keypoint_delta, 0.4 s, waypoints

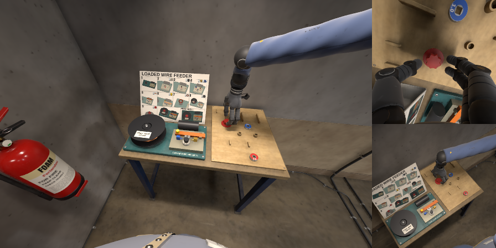R 254 560 609, 0 100 -1, 13 -1 -99, 56, tips 0 -40 176, 15 39 178, -15 39 178. Camera 613, 0 71 71, 100 0 0

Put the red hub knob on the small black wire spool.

R498508502500500504501500495t500500500i500501500m500501500
